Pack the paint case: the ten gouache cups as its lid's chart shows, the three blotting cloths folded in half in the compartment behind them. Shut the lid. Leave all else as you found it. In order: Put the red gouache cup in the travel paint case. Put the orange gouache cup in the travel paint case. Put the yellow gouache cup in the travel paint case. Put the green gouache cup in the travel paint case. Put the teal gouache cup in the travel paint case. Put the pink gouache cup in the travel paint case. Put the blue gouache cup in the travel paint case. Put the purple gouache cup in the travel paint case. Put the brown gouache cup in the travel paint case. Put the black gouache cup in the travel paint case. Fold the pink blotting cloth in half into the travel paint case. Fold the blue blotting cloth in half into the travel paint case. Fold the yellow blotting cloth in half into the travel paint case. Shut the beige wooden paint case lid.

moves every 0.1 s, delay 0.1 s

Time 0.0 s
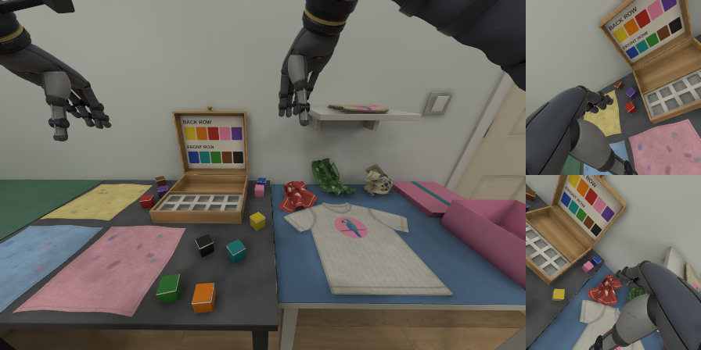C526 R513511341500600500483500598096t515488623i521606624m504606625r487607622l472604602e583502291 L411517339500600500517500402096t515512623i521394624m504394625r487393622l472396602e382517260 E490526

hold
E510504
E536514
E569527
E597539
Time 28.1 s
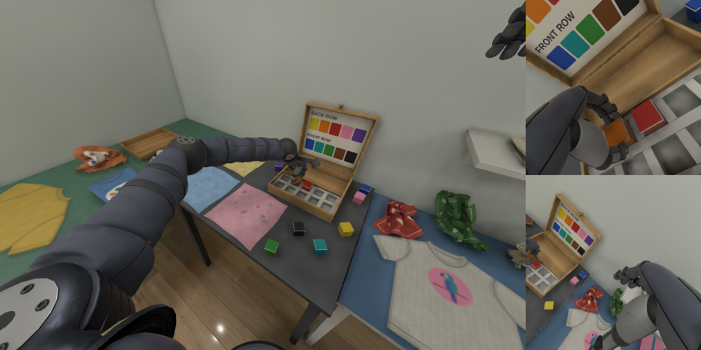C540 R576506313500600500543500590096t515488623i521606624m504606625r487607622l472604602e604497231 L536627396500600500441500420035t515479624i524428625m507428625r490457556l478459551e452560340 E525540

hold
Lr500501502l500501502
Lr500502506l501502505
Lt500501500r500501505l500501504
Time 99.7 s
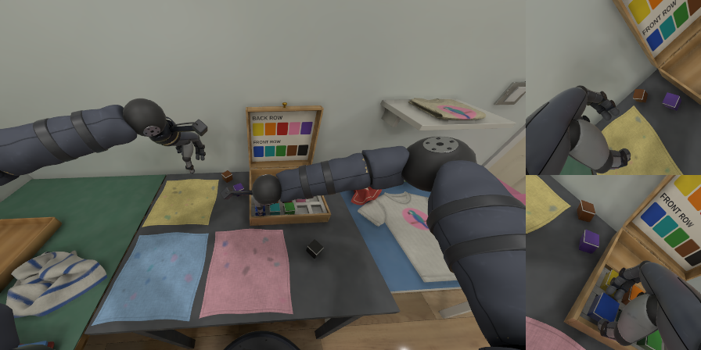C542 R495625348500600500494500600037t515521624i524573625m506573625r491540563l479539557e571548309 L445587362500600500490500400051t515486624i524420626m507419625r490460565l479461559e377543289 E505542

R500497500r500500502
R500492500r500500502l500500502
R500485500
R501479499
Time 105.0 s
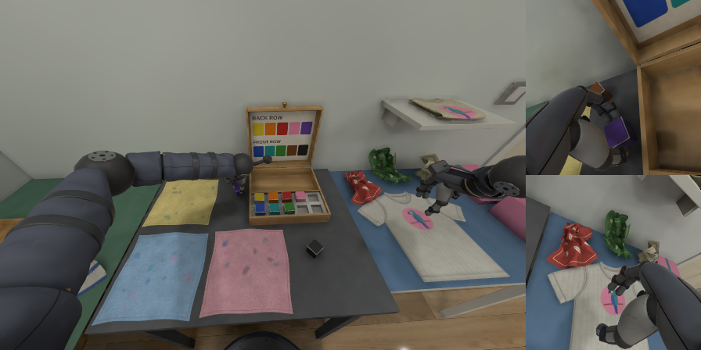C542 R615600331500600500538500593051t514514624i524580625m506581625r491540566l478539559e636552232 L473633380499600500546500411034t514478625i524429626m507428625r490460565l479461559e418560318 E505542

Lt501498499i499502499m499500500
Lt501491498i499504499m499502499r500500499l500499499
Lt502485496i499506498m500504498r500500497l501500497
Lt502485496i499508498m500506498l501499497
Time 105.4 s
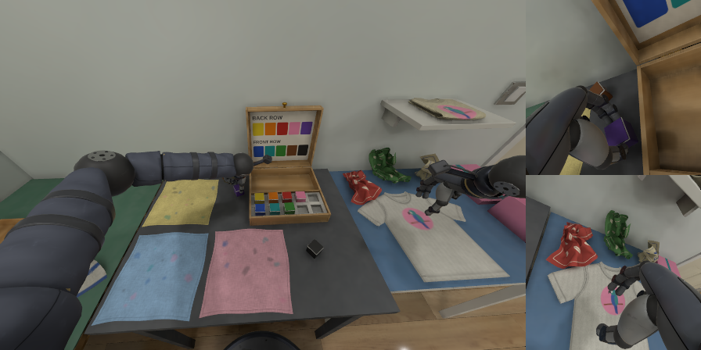C542 R615600331500600500538500593051t514514624i524580625m506581625r491540566l478539559e636552232 L473633380500600500546500411033t515478625i524430626m506430625r490460565l479461559e418560318 E505542

Lt501485497i499509498m500507498r500500497
Lr500500497l501500498
Ll500500498
Lr500500497l500500498
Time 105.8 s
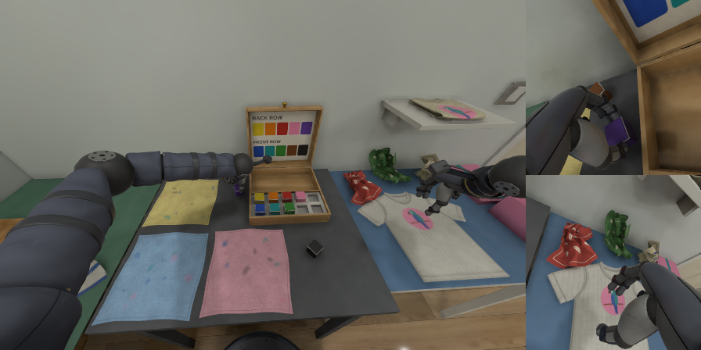C542 R615600331500600500538500593051t514514624i524580625m506581625r491540566l478539559e636552232 L473633380499600500546500411031t515477624i524431626m506430625r490460561l479461556e418560318 E505542

hold
L500498500r500499497l500499498
L500495500
L500489500
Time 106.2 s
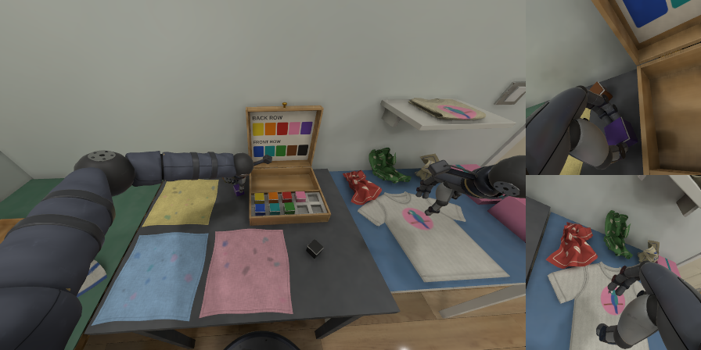C542 R615600331500600500538500593051t514514624i524580625m506581625r491540566l478539559e636552232 L473632380499600500546500411031t514477624i524431626m506430625r491459558l479460552e418560318 E505542

L500482500500501500500r499499499l500499499
L500475500
L500471500500502500500
L500469500r500499499l500499499e495482498
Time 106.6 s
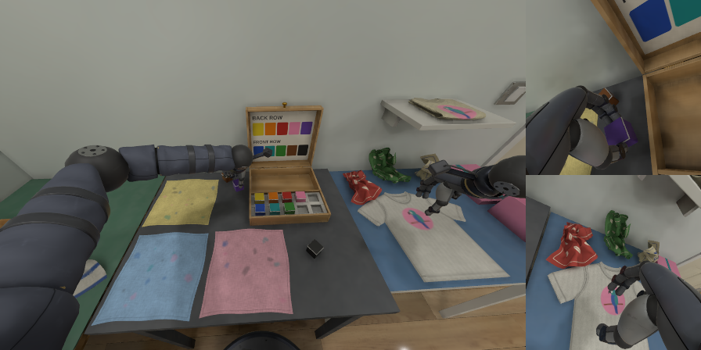C542 R615600331500600500538500593051t514514624i524580625m506581625r491540566l478539559e636552232 L473624380500600500545500411031t514477624i524431626m506430625r490458557l478459552e416557318 E505542

L500468500500501500500
L506470498500502500500
L516473496500504500500
L528480494500505500500
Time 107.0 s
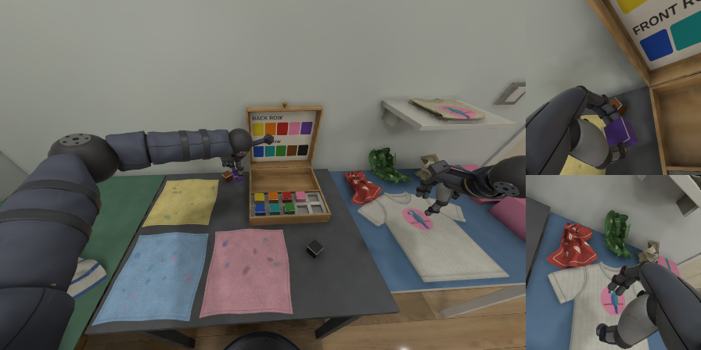C542 R615600331500600500538500593051t514514624i524580625m506581625r491540566l478539559e636552232 L475611380500600500542500409031t514477624i524431626m506430625r490458556l478458551e415550318 E505542

L539490493500506500500e525495507
L545498491500507500500e529496507
L547500491500507500500e533500507
L546500490500507500500e534502506
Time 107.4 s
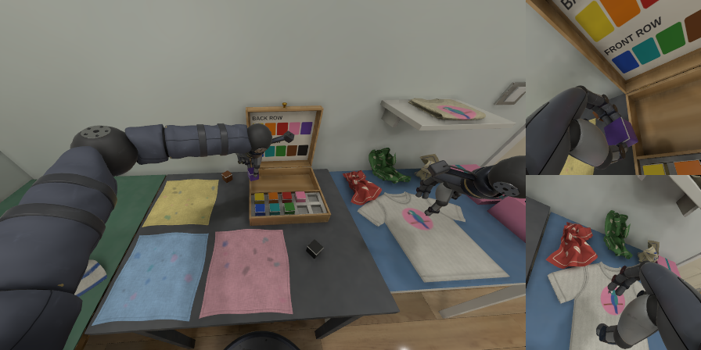C542 R615600331500600500538500593051t514514624i524580625m506581625r491540566l478539559e636551232 L492607376500600500533500406031t514477624i524431626m506430625r490458556l478458551e424548320 E505542

L546500490500507500500e534500504
L546499490500507499500
L546499490500507499500
L546500490500507500500
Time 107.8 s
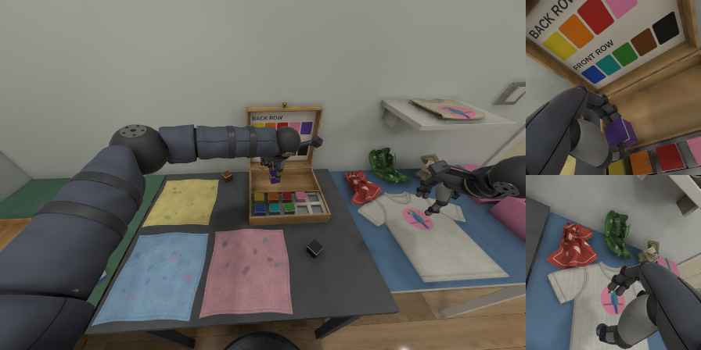C542 R615600331500600500538500593051t514514624i524580625m506581625r491540566l478539559e636552232 L514607371500600500522500402031t514477624i524431626m506430625r490458556l478458551e443549322 E505542

L546500491500507500500e537500497
L546500491500507500500e538507496
L546499491501507500500e537519495
Re500498499 L544502490501506499500e535522493
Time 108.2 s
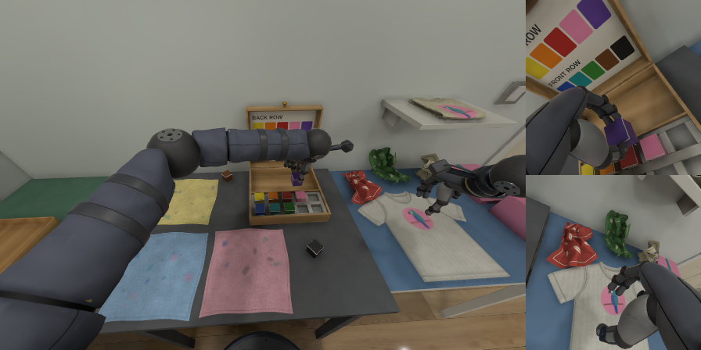C542 R615600331500600500538500593051t514514624i524580625m506581625r491540566l478539559e636551232 L535607367499600500511500401031t514477624i524431626m506430625r490458556l478458551e460553320 E505542

L540507491500506499500
L530512494500505500500
L515517497
L504521499
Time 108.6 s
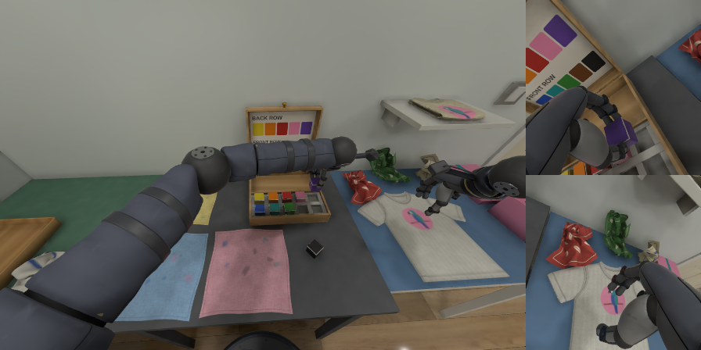C542 R615600331500600500538500593051t514514624i524580625m506581625r491540566l478539559e636551232 L547611365499600500505500400031t514477624i524431626m506430625r490458556l478458551e470557317 E505542

L500519500
L500514500e499513498
L500509500e500512499
L499505500e498509499
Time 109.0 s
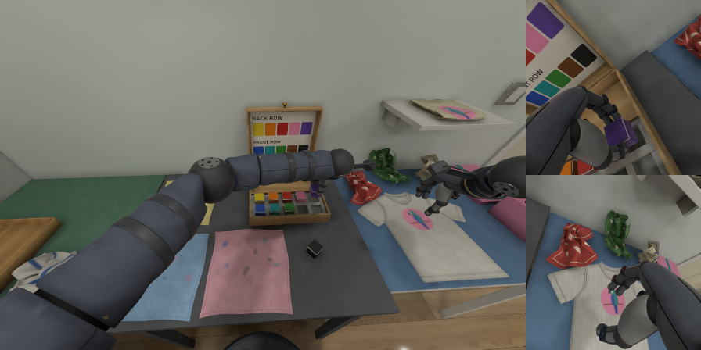C542 R615600331500600500538500593051t514514624i524580625m506581625r491540566l478539559e636552232 L548619364500600500505500400031t514477624i524431626m506430625r490458556l478458551e472563316 E505542

Le499504500
L500500500
L500500499
hold
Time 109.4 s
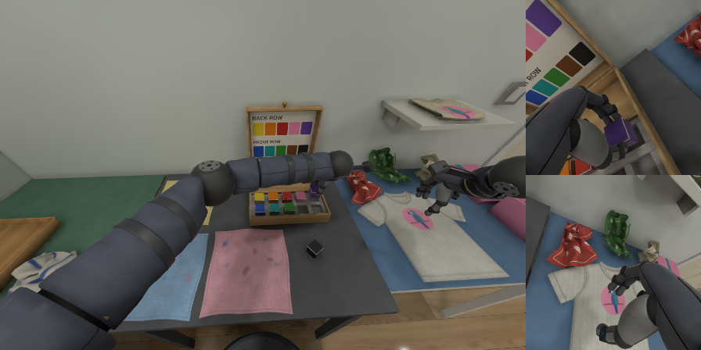C542 R615600331500600500538500593051t514514624i524580625m506581625r491540566l478539559e636551232 L548619364500600500505500400031t514477624i524431626m506430625r490458556l478458551e471565316 E505542

L500500500
L500502500
L500504500500499500500
L501506500500498500500
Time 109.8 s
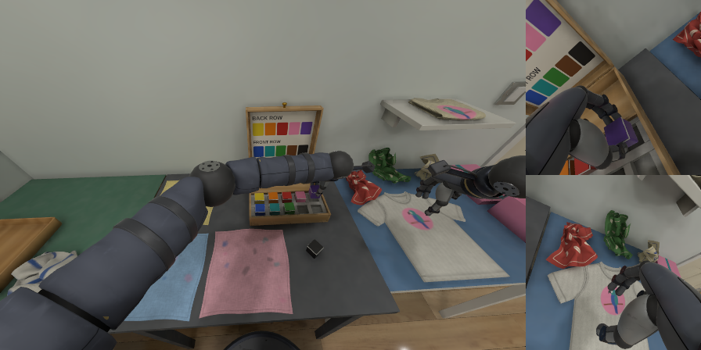C542 R615600331500600500538500593051t514514624i524580625m506581625r491540566l478539559e636551232 L548620364500600500506500400031t514477624i524431626m506430625r490458556l478458551e472565316 E505542

L501508500
L500509500
L499509501
L499508500
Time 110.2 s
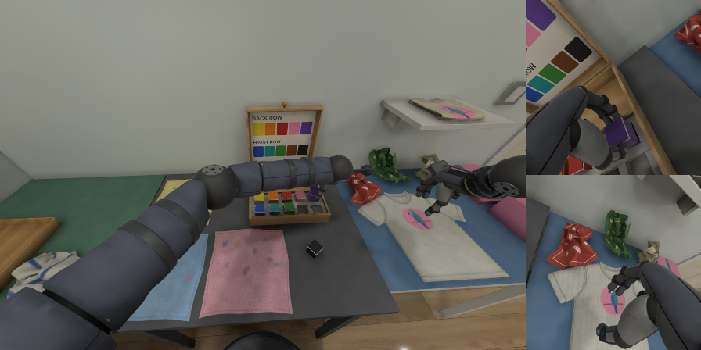C542 R615600331500600500538500593051t514514624i524580625m506581625r491540566l478539559e636551232 L548624365500600500507500400031t514477624i524431626m506430625r490458556l478458551e473568315 E505542

L500507500
L500505500
hold
hold
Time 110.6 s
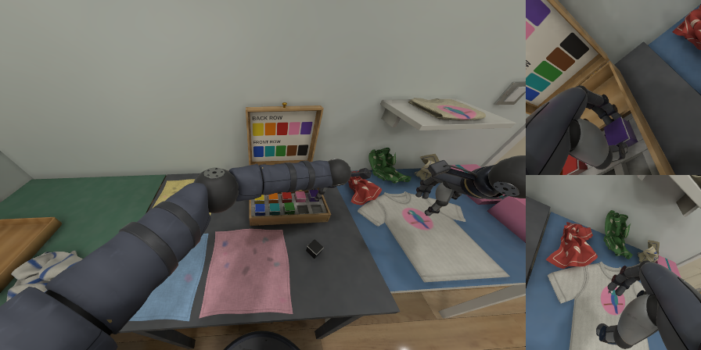C542 R615600331500600500538500593051t514514624i524580625m506581625r491540566l478539559e636551232 L548626365500600500507500400031t514477624i524431626m506430625r490458556l478458551e473569315 E505542

hold
Lt500492499i500504499m500503499
Lt501500500i500501500m500501500
Lt500501500i500498500m500498500
Lt500502500i500497500m500497500
Lt500503500i500496500m500496500
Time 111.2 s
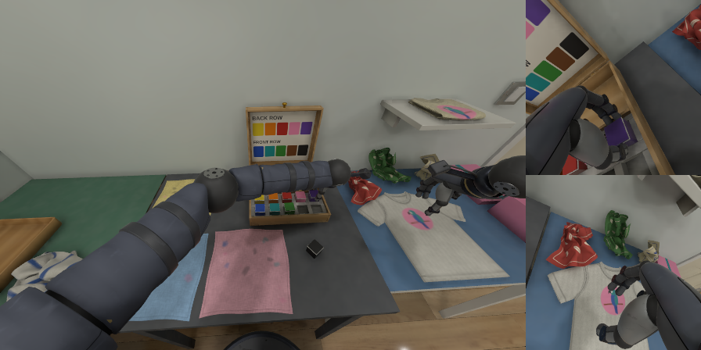C542 R615600331500600500538500593051t514514624i524580625m506581625r491540566l478539559e636551232 L548626365500600500507500400034t515479625i524430626m506429625r490458556l478458551e473569315 E505542

Lt500504500i500496500m500496500
Lt500503500m500498500r500502502l500501501
Lt500501500r500502506l501502505
Lr500501506l500502504
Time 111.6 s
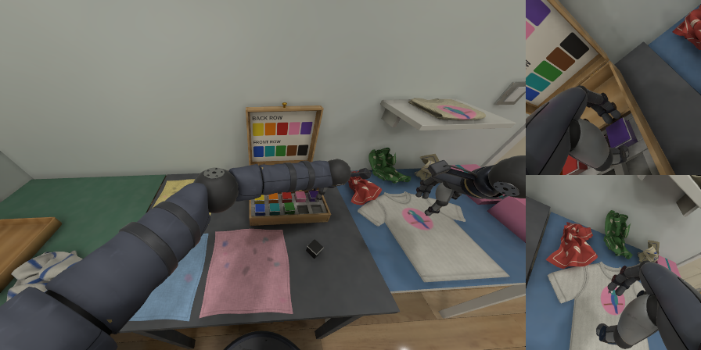C542 R615600331500600500538500593051t514514624i524580625m506581625r491540566l478539559e636551232 L548626365500600500507500400042t514482625i524425626m506425625r490458556l478458551e473569315 E505542

Lr500500504l501502504
Lr500500502l501502503
Lr500500502l501501503
Lr500500502
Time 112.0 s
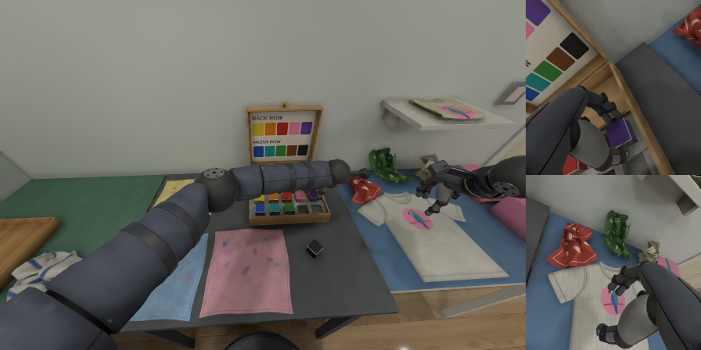C542 R615600331500600500538500593051t514514624i524580625m506581625r491540566l478539559e636551232 L548626365500600500507500400042t514482625i524425626m506425625r490460562l479461556e473569315 E505542

Lr500500502
Lr500500502l500500501
L500499500l500500501
L500496500
L500490500
L500483500
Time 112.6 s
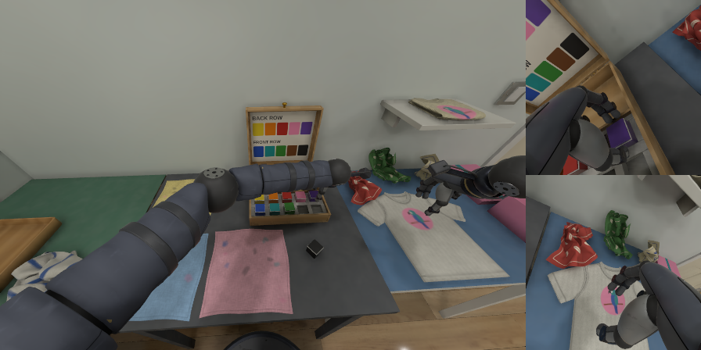C542 R615600331500600500538500593051t514514624i524580625m506581625r491540566l478539559e636551232 L548625365500600500507500400042t514482625i524425626m506425625r490460566l479461559e473568315 E505542

L499477500
L497473500
L489473501500498500500t501500500m500499500e489483506
L475477504500496500500
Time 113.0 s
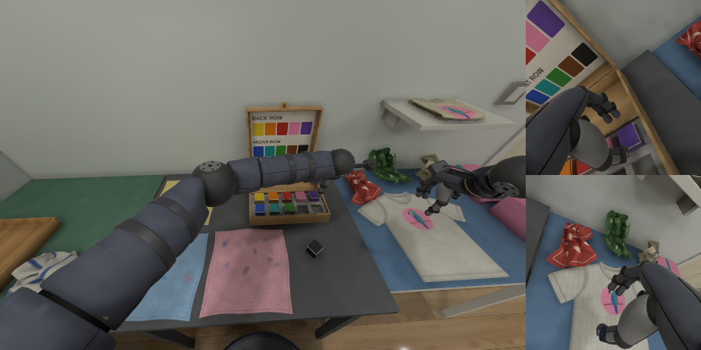C542 R615600331500600500538500593051t514514624i524580625m506581625r491540566l478539559e636551232 L548616365500600500507500400042t514482625i524425626m506425625r490460566l479461559e472564316 E505542

L462485507500494500500i500499500
R499499500 L453494509500492500500
L450499510500491500500t500501500e460499508
L449500509499491500500e460498506
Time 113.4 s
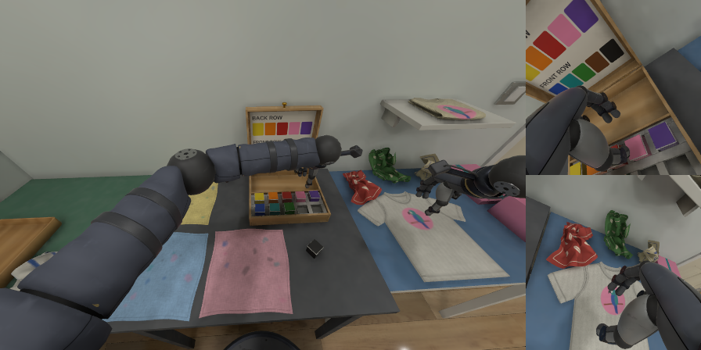C542 R615600331500600500538500593051t514514624i524580625m506581625r491540566l478539559e636551232 L533610367500600501516501401043t515482625i524424626m507424625r490460566l479461559e459560320 E505542

L449499509499492500500i500499500m500499500e460498504
L449500509500492500500e459501501
L449500509500492500500e461502499
L449500509500492500500e462501497
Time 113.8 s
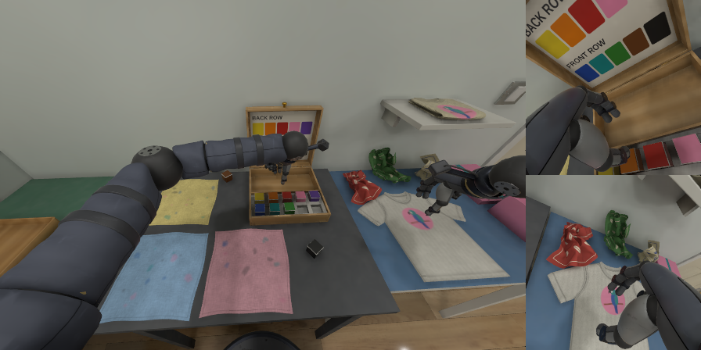C542 R615600331500600500538500593051t514514624i524580625m506581625r491540566l478539559e636551232 L511610372500600501528500404045t515483625i524423626m507423625r490460566l479461559e441560322 E505542

L449500509499491500500t500501500i500499500m500499500e465499496
L450500509499491501500e466498494
L450500509500492501500t500501500e465498492
L449500509500492500500e467500491
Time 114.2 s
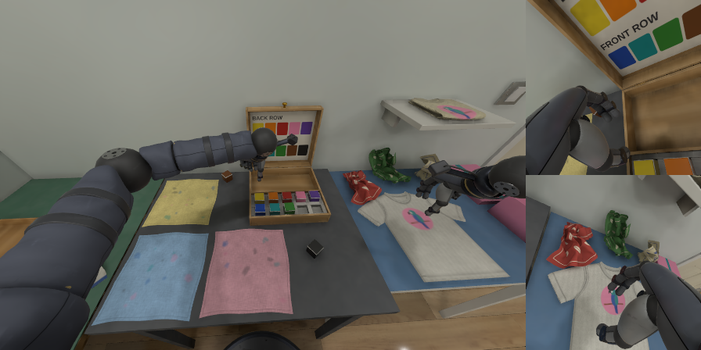C542 R615600330500600500538500593051t514514624i524580625m506581625r491540566l478539559e636552232 L486610376500600500541500409046t515484625i524422626m507422625r490460566l479461559e421560319 E505542

L451500514500491500500e474500492
L456501523500491500500e483500494
L464502532500491500500t500501500e496498499
L473502541500491501500
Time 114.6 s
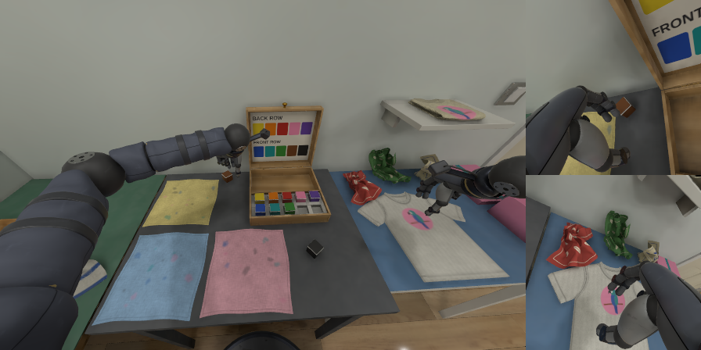C542 R615600331500600500538500593051t514514624i524580625m506581625r491540566l478539559e636551232 L468610382500600500552500414047t515484625i524422626m507422625r490460566l479461559e413560317 E505542

L481506541500492501500
L487515533500493500500
L491521521501496500500
L496522509
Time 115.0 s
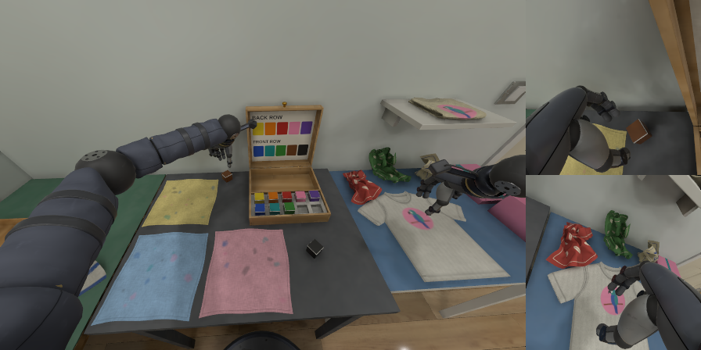C542 R615599330500600500538500593051t514514624i524580625m506581625r491540566l478539559e636551232 L458614400500600499562499422047t515485625i524422626m507422625r490460566l479461559e421562319 E505542

L500519501
L501513499
L501507499
L500502500
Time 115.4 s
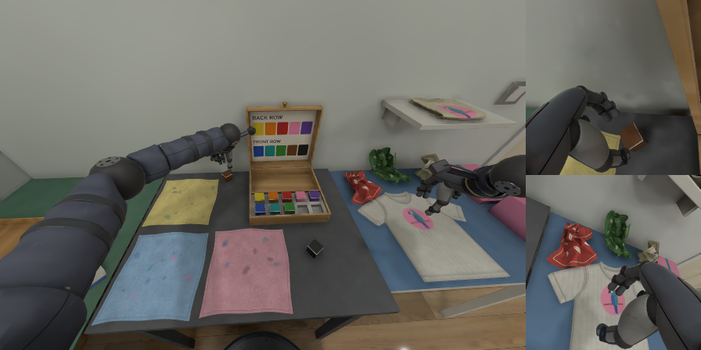C542 R615599331500600500538500593051t514514624i524580625m506581625r491540566l478539559e636551232 L458621401500600500562500422047t515485625i524422626m507422625r490460566l479461559e421565319 E505542

hold
hold
L500502500500499500500
L500505500
L500511501500499500500
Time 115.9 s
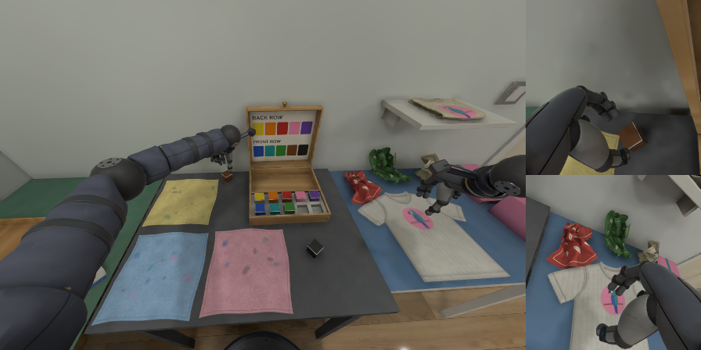C542 R615599331500600500538500593051t514514624i524580625m506581625r491540566l478539559e636551232 L458621401500600500563500422047t515485625i524422626m507422625r490460566l479461559e422565319 E505542

L499514501
L500516501500499500500
L500514501
L500513500
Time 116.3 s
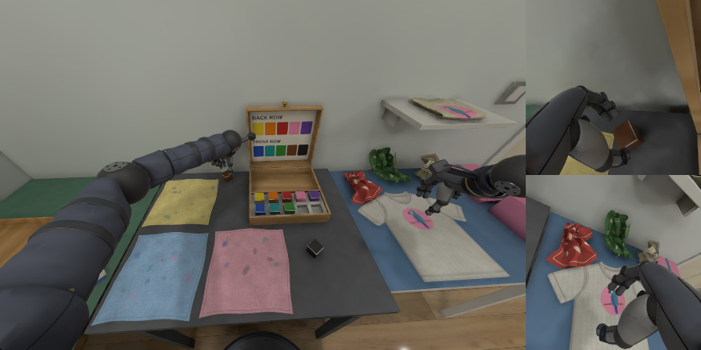C542 R615599331500600500538500593051t514514624i524580625m506581625r491540566l478539559e636551232 L458628401500600500564500423047t515485625i524422626m507422625r490460566l479461559e424569319 E505542

L500511499e502502500
L500508500
L499505500
hold
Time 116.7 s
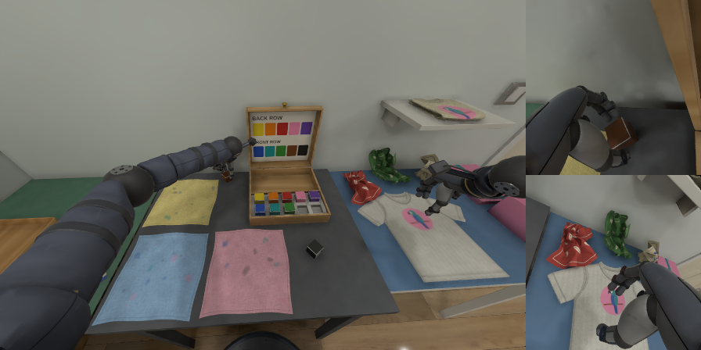C542 R615600331500600500538500593051t514514624i524580625m506581625r491540566l478539559e636551232 L458632401500600500564500423047t515485625i524422626m507422625r490460566l479461559e424570319 E505542

L500500500
hold
hold
Lt500495500i500505500m500504500
Lt500487500i500513500m500512500
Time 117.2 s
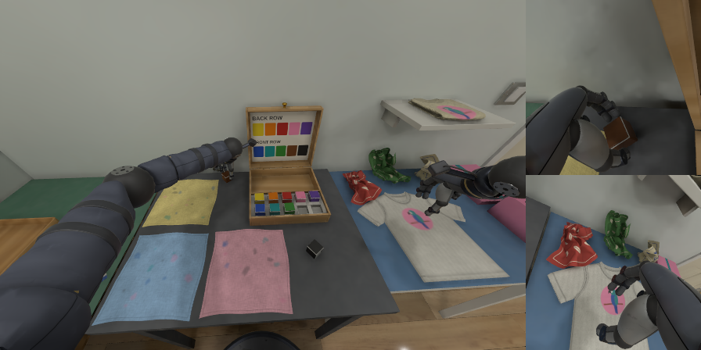C542 R615600331500600500538500593051t514514624i524580625m506581625r491540566l478539559e636551232 L458633401500600500564500423047t515485625i524422626m507422625r490460566l479461559e424571319 E505542

Lm500512500
Lt500497499i499502499m500501499
Lt501493498i499502499m499500499r500500499l500499499
Lt502487496i499504498m499502498r500500497l501500497
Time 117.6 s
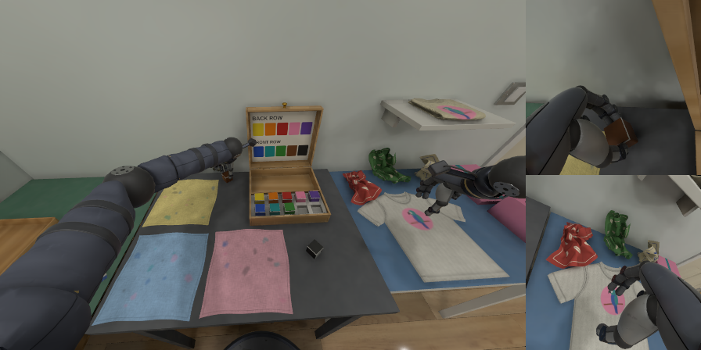C542 R615600331500600500538500593051t514514624i524580625m506581625r491540566l478539559e636551232 L458633401500600500564500423034t515478625i524430626m507429625r490460566l479461559e425571319 E505542

Lt502487497i499507498m500505498l501500497
Lt501487497i499510498m500508498r500500497l501499497
Lr500500497l501499497
Lm500507498r500500497
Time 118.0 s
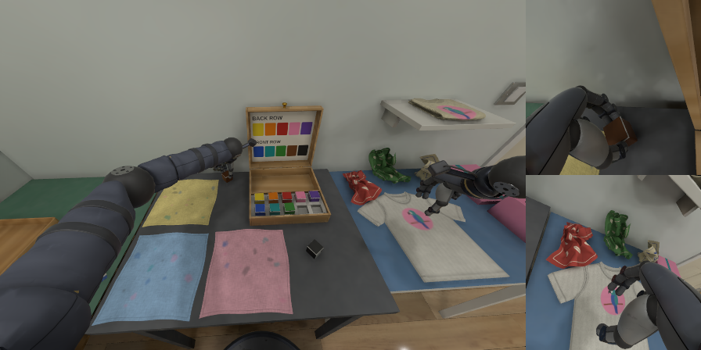C542 R615600331500600500538500593051t514514624i524580625m506581625r491540566l478539559e636551232 L458633401500600500564500423031t515476624i524430625m506430625r490460562l479460555e425571319 E505542

Li499508498r500500497l500500498
hold
L500496500t501486497r500499497l500499498
L500492500
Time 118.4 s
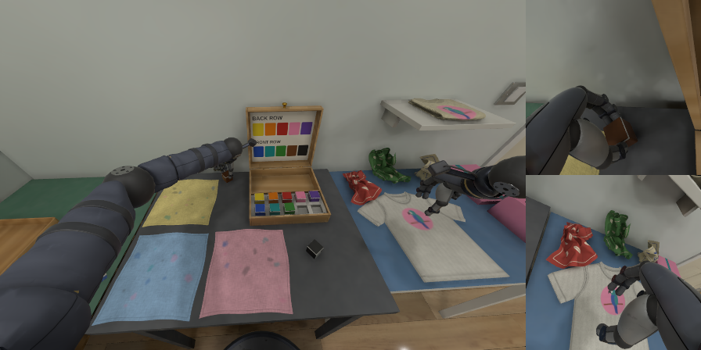C542 R615600330500600500538500593051t514514624i524580625m506581625r491540566l478539559e636551232 L458633401500600500564500423031t515476624i524430625m507430625r491460558l479460553e424570319 E505542

L499485500500501500500
L499479500500502500500r499499499l500499499
L500473500500502500500
L501470499500502500500
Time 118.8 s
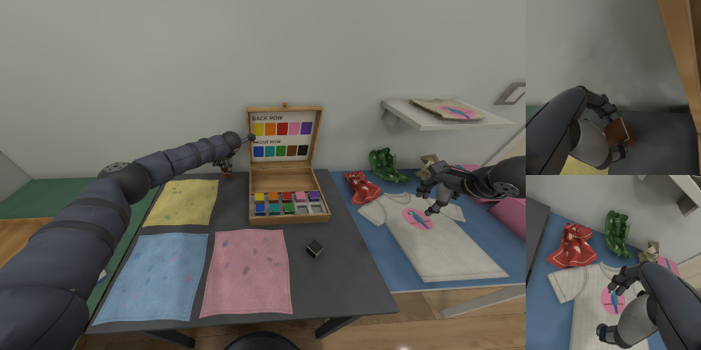C542 R615600330500600500538500593051t514514624i524580625m506581625r491540566l478539559e636551232 L458626401500600500563500422031t515477624i524430625m507430625r490458557l479459551e423568319 E505542

L500469499500502500500r500499499
L500470498500503500500e493483500
L505471490500504500500
L509475479499505500500
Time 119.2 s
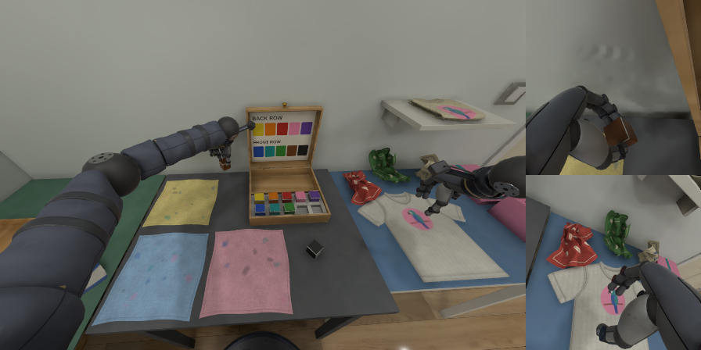C542 R615600330500600500538500593051t514514624i524580625m506581625r491540566l478539559e636551232 L459611400500600501559501419031t515477624i524430625m507430625r490458556l479458551e419560319 E505542

L514485468499506500500
L518494461500507500500
L523500460500508500500
L528500463499508500500e497499499
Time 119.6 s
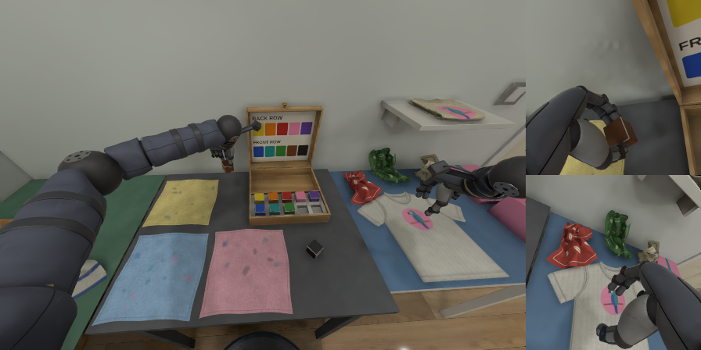C542 R615600331500600500538500593051t514514624i524580625m506581625r491540566l478539559e636551232 L465607386500600501552501414031t515477624i524430625m507430625r490458556l479458551e413559317 E505542

L535500470499508500500e508499503
L541500477500508500500e516498506
L544501481499508500500
L544500482499509500500
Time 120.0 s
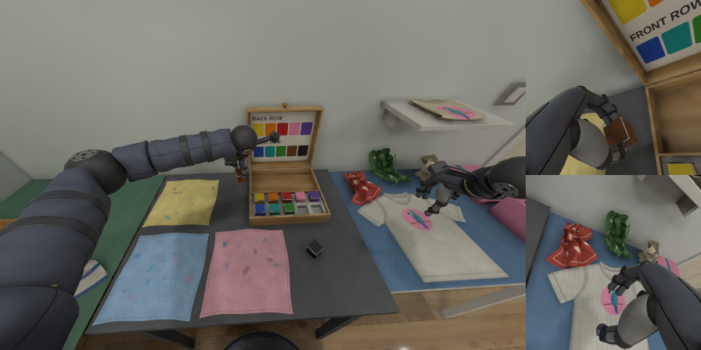C542 R615600330500600500538500593051t514514624i524580625m506581625r491540566l478539559e636551232 L483607373499600500539501408031t515477624i524430625m507430625r490458556l479458551e418559319 E505542

L544500482499509499500
L543500481500508499500
L543500482500508500500e528499505
L544500482500508500500e532496505
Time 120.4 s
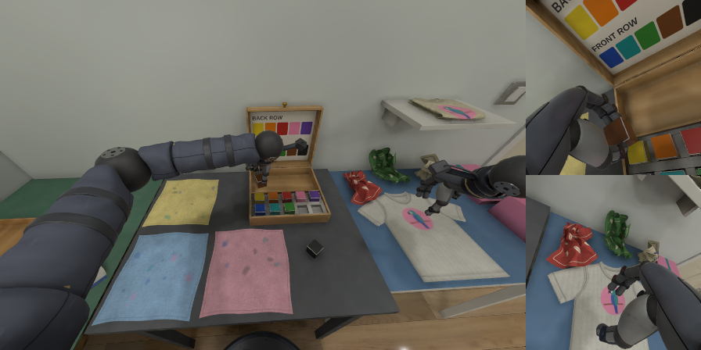C542 R615600331500600500538500593051t514514624i524580625m506581625r491540566l478539559e636552232 L499607366500600500529500404031t515477624i524430625m507430625r490458556l479458551e426560320 E505542

L544500482500508500500
L544500482500509500500
L544498482500509499500
L542501481500508499500
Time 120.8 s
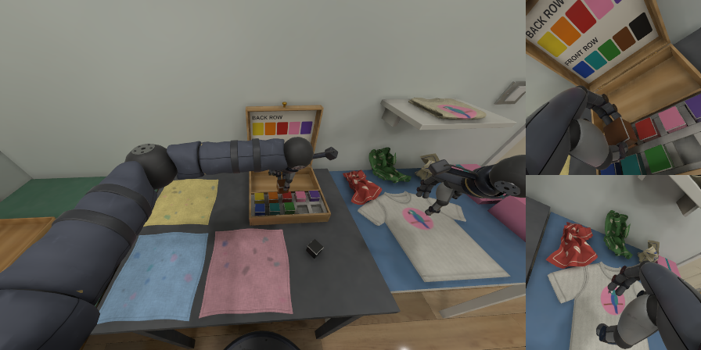C542 R615599330500600500538500593051t514514624i524580625m506581625r491540566l478539559e636551232 L521607357500600500515500401031t515477624i524430625m507430625r490458556l479458551e444559322 E505542

L539504483500507500500
L535508485500507500500e529501497
L522515491
L509520497500502499500
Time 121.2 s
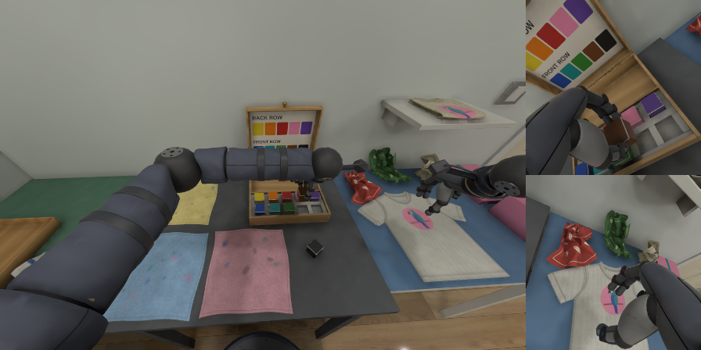C542 R615599331500600500538500593051t514514624i524580625m506581625r491540566l478539559e636551232 L534610351500600500506500400031t515477624i524430625m507430625r490458556l479458551e454560321 E505542

L501521499
L499517500
L499511500
L500507500
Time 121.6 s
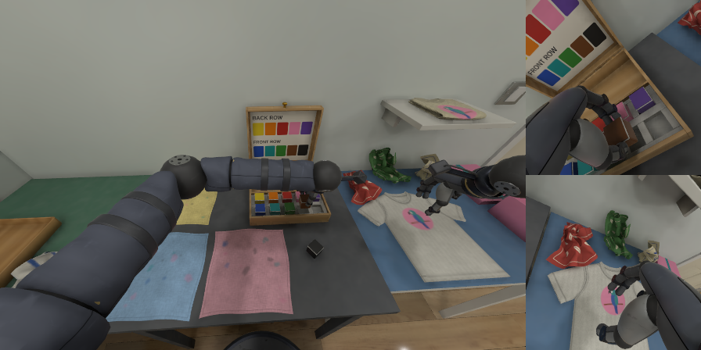C542 R615599330500600500538500593051t514514624i524580625m506581625r491540566l478539559e636551232 L536618351500600500505500400031t515477624i524430625m507430625r490458556l479458551e456565320 E505542

L500503500
hold
hold
L499500500
L499502500
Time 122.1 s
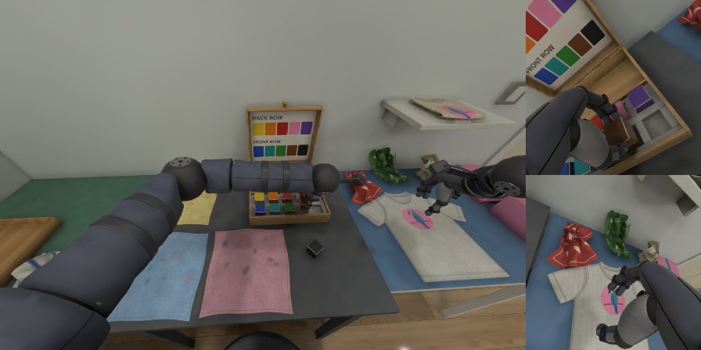C542 R615599330500600500538500593051t514514624i524580625m506581625r491540566l478539559e636551232 L536619351500600500505500400031t515477624i524430625m507430625r490458556l479458551e456566320 E505542

L499505500
L499506500
L499507500
L500508499501501500500
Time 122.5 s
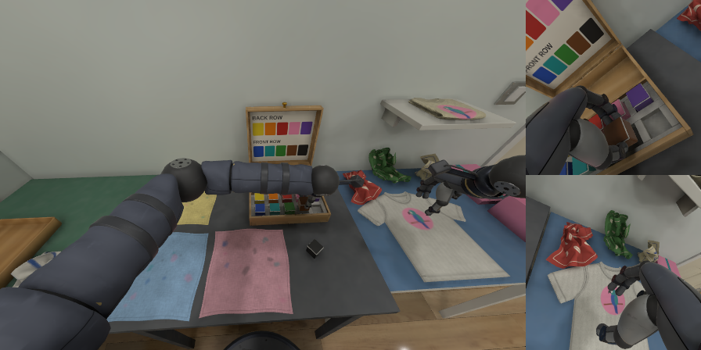C542 R615600331500600500538500593051t514514624i524580625m506581625r491540566l478539559e636551232 L535621351500600500505500400031t515477624i524430625m507430625r490458556l479458551e455567320 E505542

L500508499
L500507500500500500500
L500505500
L500503500
